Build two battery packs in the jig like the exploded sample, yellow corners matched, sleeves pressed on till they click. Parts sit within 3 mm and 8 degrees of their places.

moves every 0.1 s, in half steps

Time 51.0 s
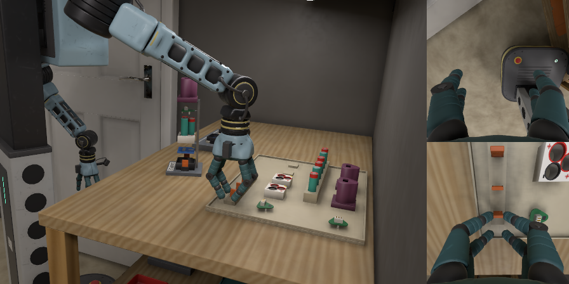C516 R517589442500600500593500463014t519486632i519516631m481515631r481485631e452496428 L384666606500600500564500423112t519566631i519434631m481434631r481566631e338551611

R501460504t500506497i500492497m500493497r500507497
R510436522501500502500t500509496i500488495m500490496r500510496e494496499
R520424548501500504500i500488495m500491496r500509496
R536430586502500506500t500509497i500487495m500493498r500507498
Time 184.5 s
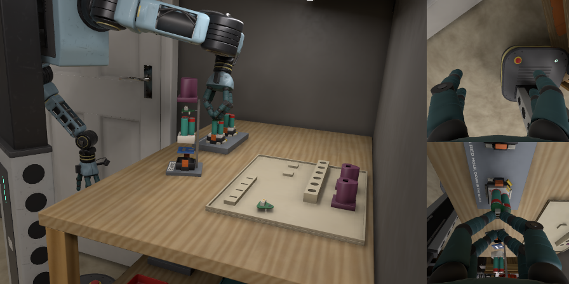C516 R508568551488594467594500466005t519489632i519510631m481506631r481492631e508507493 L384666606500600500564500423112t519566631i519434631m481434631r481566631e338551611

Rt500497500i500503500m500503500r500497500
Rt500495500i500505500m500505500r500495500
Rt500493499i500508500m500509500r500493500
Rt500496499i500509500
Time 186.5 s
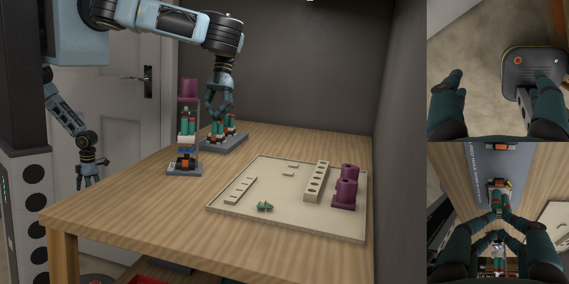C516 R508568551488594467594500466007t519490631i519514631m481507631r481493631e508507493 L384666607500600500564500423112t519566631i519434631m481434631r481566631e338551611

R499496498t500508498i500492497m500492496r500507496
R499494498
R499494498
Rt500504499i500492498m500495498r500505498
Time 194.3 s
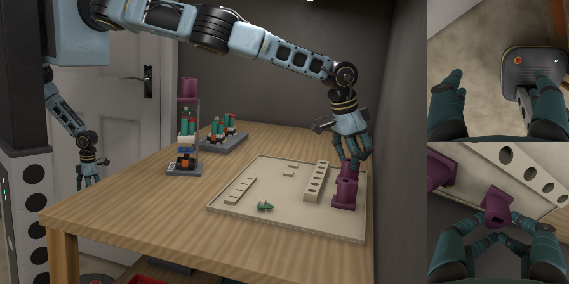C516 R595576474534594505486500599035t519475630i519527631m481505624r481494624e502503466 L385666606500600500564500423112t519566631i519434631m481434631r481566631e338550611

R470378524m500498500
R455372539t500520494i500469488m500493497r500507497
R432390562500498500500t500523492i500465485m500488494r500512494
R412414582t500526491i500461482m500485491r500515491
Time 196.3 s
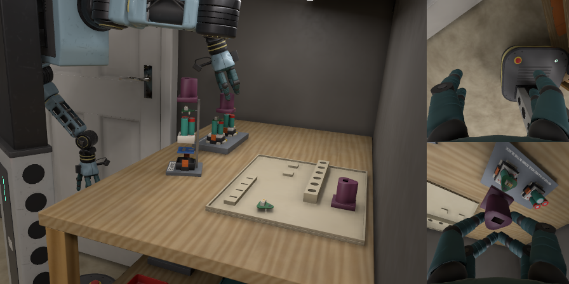C516 R520551550534594505485501599034t518476630i519526631m481505625r481495625e506497473 L384666606500600500564500423112t519566631i519434631m481434631r481566631e338550611

R461538534t500529488m500481487
R481538515t500524491i500462482m500487492r500513492
R493526503t501518495i499470489m500495498r500505498
Rt501514497i499475492m500501500r500500501
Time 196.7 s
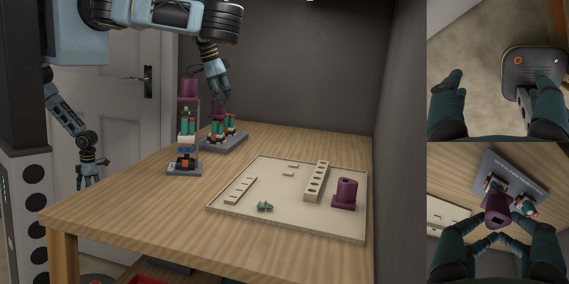C516 R513557556534594505485500599035t518475630i519527631m481505625r481494625e507500478 L384666606500600500564500423112t519566631i519434631m481434631r481566631e338550611

Rm500499500r500501500
Rt500515496
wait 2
Ri499476492m500499499r500501499
hold
R499498496
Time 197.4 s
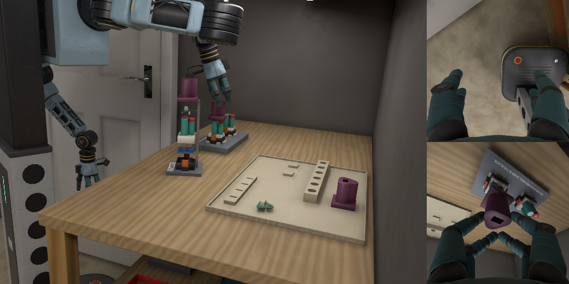C516 R513558556534594505485500599036t519475631i519527631m481507626r481493626e507500478 L384666606500600500564500423112t519566631i519434631m481434631r481566631e338550611

hold
hold
R499500498
Ri500475492m500497499r500502499
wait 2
R496498498500498500500
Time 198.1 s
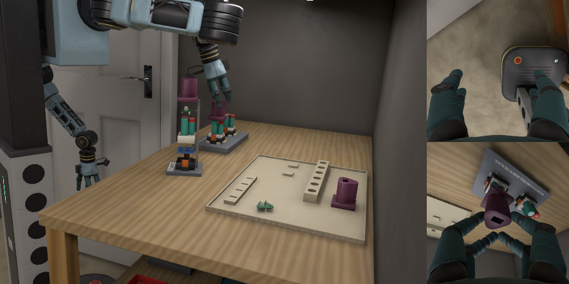C516 R514558555534594505485500599036t519474631i519527631m481507626r481493626e507500477 L384666606500600500564500423112t519566631i519434631m481434631r481566631e338550611

R493498498500492497500
R493500498500490497500
R495502497
R497506497
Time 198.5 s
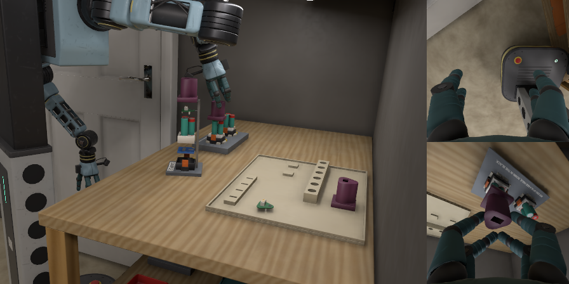C516 R513558555534594507480500598036t519474631i519527631m481507626r481493626e507500477 L384666606500600500564500423112t519566631i519434631m481434631r481566631e338550611

R499508498
R499512498
R499512498
R499512498
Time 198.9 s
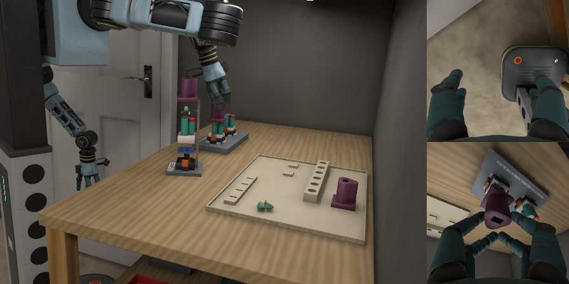C516 R513560555534594507480500598036t519474631i519527631m481507626r481493626e506501476 L384666606500600500564500423112t519566631i519434631m481434631r481566631e338550611

R499512498
R497512500
R497512500
R497512500
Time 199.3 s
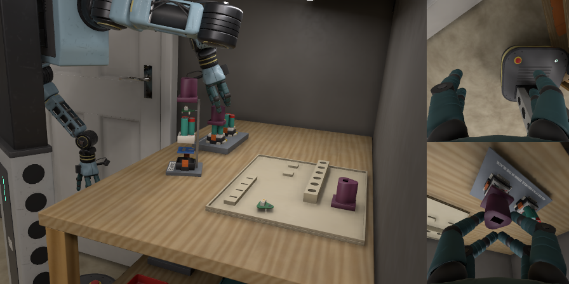C516 R513562555534594507480500598036t519474631i519527631m481507626r481493626e506502477 L384666606500600500564500423112t519566631i519434631m481434631r481566631e338550611

R499512498
R499514498
R499514498
R499512498
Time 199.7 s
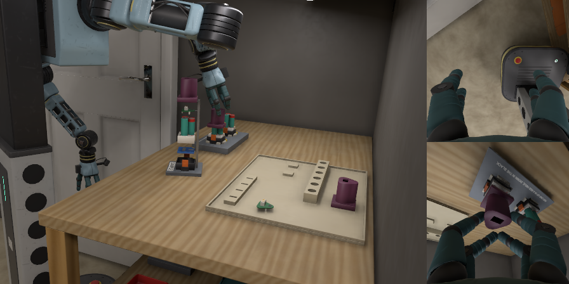C516 R513565555534594507480500598036t519474631i519527631m481507626r481493626e506503477 L384666606500600500564500423112t519566631i519434631m481434631r481566631e338550611

R497512500
R497512500
R497512500
R499512498
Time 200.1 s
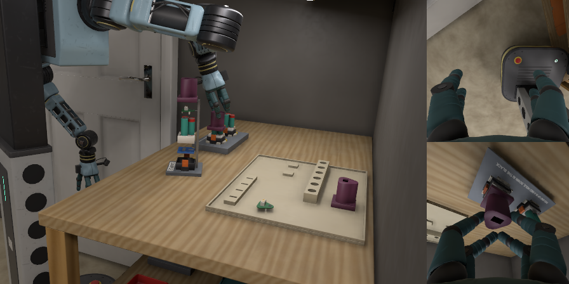C516 R513567555534594507480500598036t519474631i519527631m481507626r481493626e506503477 L384666606500600500564500423112t519566631i519434631m481434631r481566631e338550611

R499512498
R499510498
hold
hold
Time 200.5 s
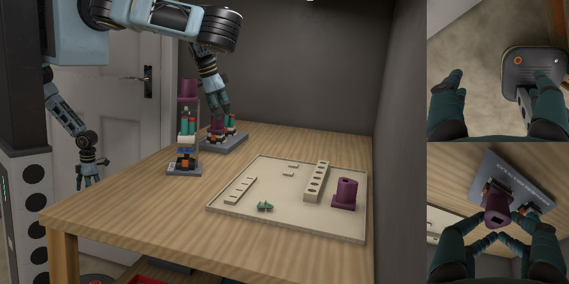C516 R513569555534594507480500598036t519474631i519527631m481507626r481493626e506504477 L384666606500600500564500423112t519566631i519434631m481434631r481566631e338550611

hold
R499500498502500499500
R497500497506500498500
R496502495510502497500
R496502495
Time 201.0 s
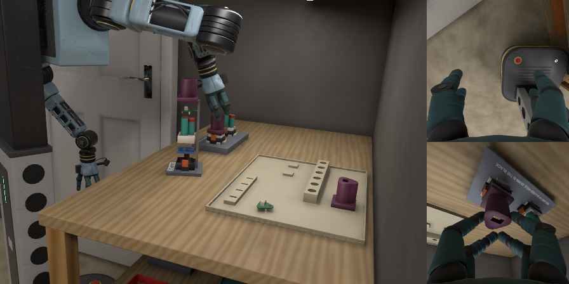C516 R513569555535593509480498598036t519474631i519527631m481507626r481493626e506504476 L384666607500600500564500423112t519566631i519434631m481434631r481566631e338550611

R499504496
R499504496
R497504497
R497502497497500500500
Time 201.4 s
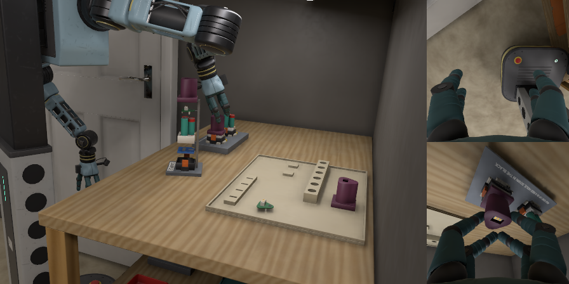C516 R513570555536593511481496598036t519474631i519527631m481507626r481493626e505504475 L384666606500600500564500423112t519566631i519434631m481434631r481566631e338550611

R497502500496500501500e504494512
R500504503494500502500
R501508504494500502500
R501508504
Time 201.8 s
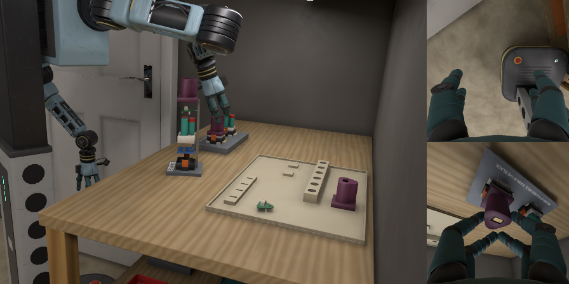C516 R513570555535593509481498598036t519474631i519527631m481507626r481493626e506504477 L384666606500600500564500423112t519566631i519434631m481434631r481566631e338550611

R498510501
hold
hold
hold
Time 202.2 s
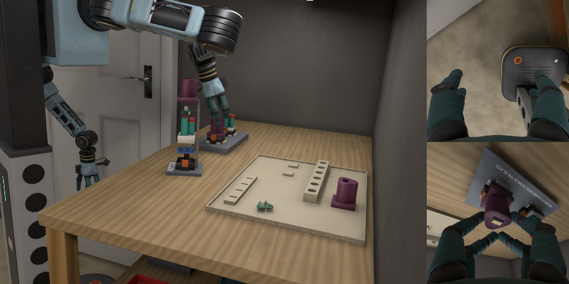C516 R513572555535593507481499598036t519475631i519527631m481507626r481493626e506504478 L384666606500600500564500423112t519566631i519434631m481434631r481566631e338550611

hold
R499506498
R499512498
R499516498t500516495i501473490m500497498r500504498
R499520498t500519494i501469487m500492496r500508496
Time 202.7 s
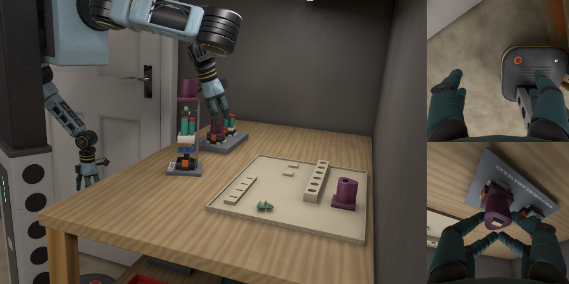C516 R513572555535593507481499598035t519475631i519527631m481507626r481493626e506505478 L384666606500600500564500423112t519566631i519434631m481434631r481566631e338550611

R499522498t500522493i501464484m500488494r500512494
R502524499t500526490i501460479m500484490r500516490
R499524498t500530487i500457477m500480487r500520487
R500524500t500532485i500454473m500478484r500523484
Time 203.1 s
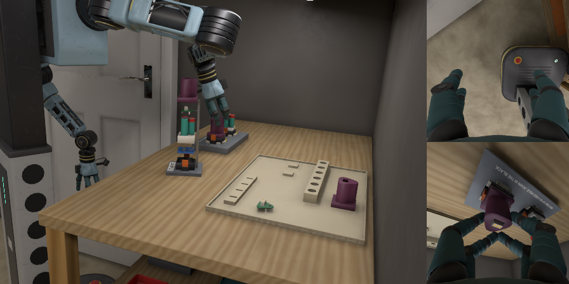C516 R513573555535593507481499598034t518476630i519526631m481505625r481495625e506505478 L384666606500600500564500423112t519566631i519434631m481434631r481566631e338550611

R500524500m500478484
R500526500i500453473
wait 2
R503512500500500500500t501524491i500462482m500483489r500517489
R503520500t501509498i500486497m500494497r500506497
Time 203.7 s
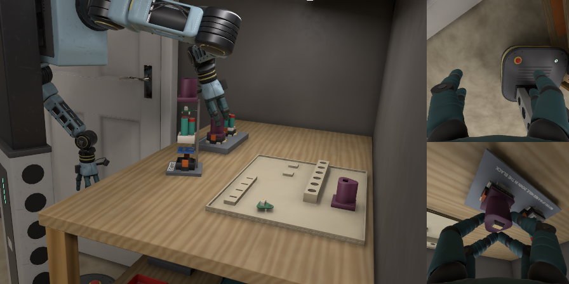C516 R513573555534594507481499598034t517476629i519526631m481505625r481495625e506505478 L384666606500600500564500423112t519566631i519434631m481434631r481566631e338551611

R500522500t500499500i500501500m500501500r500499500
R500522500t500497500i500503500m500503500r500497500
Rt500496500i500505500m500504500r500495500
Rt500488501i500511500m500521504r500479504
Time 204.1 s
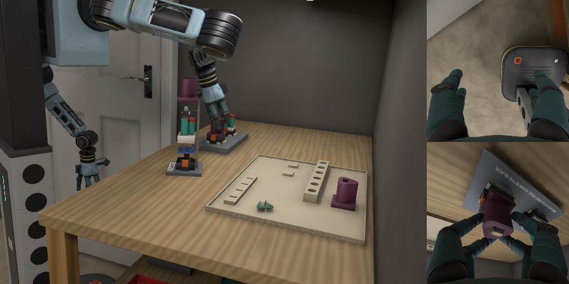C516 R513577555534594507481500598043t517471629i519530631m481509625r481491626e506506478 L384666607500600500564500423112t519566631i519434631m481434631r481566631e338551611

Rt501486502m500523505r500477505
Rt501493501i500504500m500521504r500479504
Rt501501500i500499500m500513502r500487502
Rt501504500m500507501
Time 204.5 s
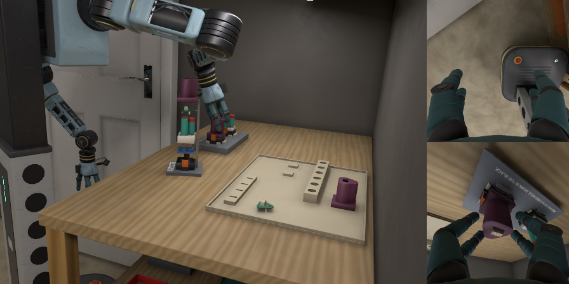C516 R513576555534594507481499598057t518463631i519536631m481532630r481468630e506506478 L384666606500600500564500423112t519566631i519434631m481434631r481566631e338550611

Rm500504501
hold
Rr500499500
Rm500501500r500499500
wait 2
R499494498 L499496498
R499484498e501484502 L499484498e500484500
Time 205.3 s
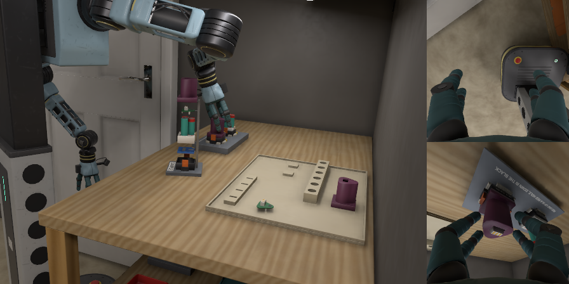C516 R513576555534594507481499598054t519465631i519535631m481535631r481466631e506506478 L384665606500600500564500423112t519566631i519434631m481434631r481566631e338550611

R499472498e501472502 L499472498e502472499
R499468498e500466503 L498468501e504466499
R499476498 L500478500
R499488498
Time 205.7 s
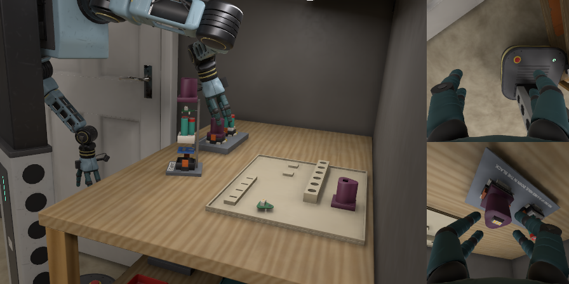C516 R513572555535594507481499598054t519465631i519535631m481535631r481466631e506502478 L384661607500600500564500423112t519566631i519434631m481434631r481566631e338546611

L499496498
hold
hold
hold
R499480498
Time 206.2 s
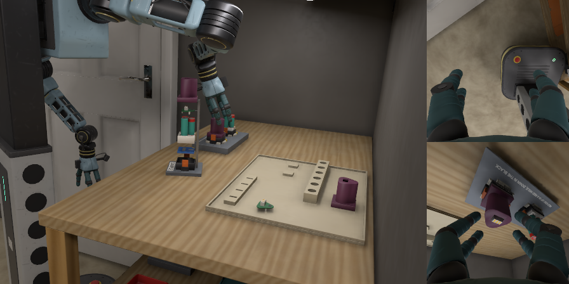C516 R513571555534594507481499598054t519465631i519535631m481535631r481466631e506501478 L384661606500600500564500423112t519566631i519434631m481434631r481566631e338545611

R501464494500506500500t500506500i500494500m500494500r500506500
R509454472500524500500t500512500i500488500m500488500r500512500
R519456444500544500500t500512500i500488500m500488500
R533466407500558500500t500512500i500488500m500488500r500512500
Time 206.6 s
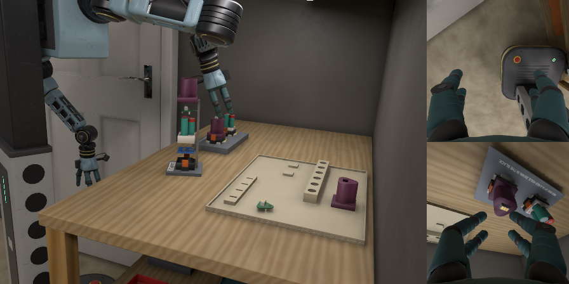C516 R515564550535594502496499600033t519476631i519525631m481525631r481475631e506499475 L384661607500600500564500423112t519566631i519434631m481434631r481566631e338545611

R543480378500564500500t500503499i500494499m500494499r500505499
R549492360500566500500t500513496i500480493m500480493r500520493
R550498352500568500500t500503499i500495498m500495498r500504499
R548500349498568501500t500513496i500481492m500481492r500519493
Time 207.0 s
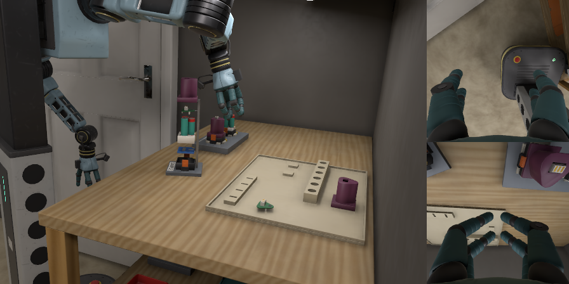C516 R523563527533594490533498594011t519485629i519512628m481512628r481488628e499495460 L384661606500600500564500423112t519566631i519434631m481434631r481566631e338545611

R544498347497568500500t500497502i500505503m500505503r500495503
R538498346497566500500t500505499i500492498m500492498r500508498
R535498346497568500500t500494503i500510505m500510505r500491504
R531498344500568500500r500493503
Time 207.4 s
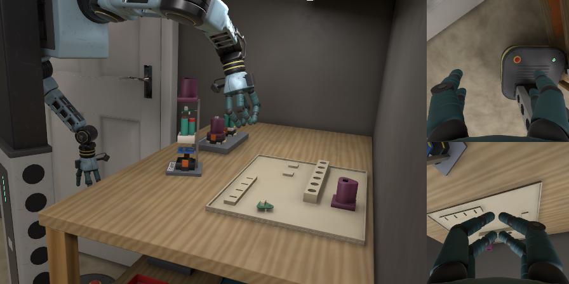C516 R529563501526594477567499575008t519486630i519511629m481511629r481489629e489490447 L384661606500600500564500423112t519566631i519434631m481434631r481566631e338545611

R527498342500568500500
R521498342500566500500e436476449
R517498343500566500500e435480455
R511500342498566501500e441486462
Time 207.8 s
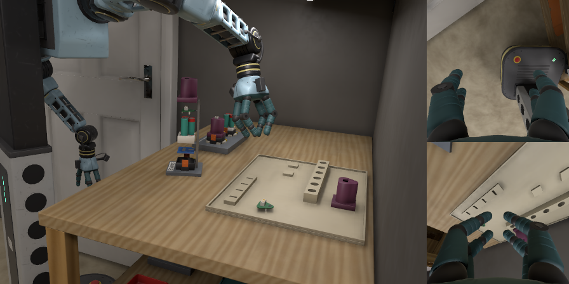C516 R533563474516594470590499544018t519483631i519517631m481517631r481484631e478485438 L384661606500600500564500423112t519566631i519434631m481434631r481566631e338545611

R507502340498568501500
R504508343498568501500
R501518345497566500500
R500544359497566500500
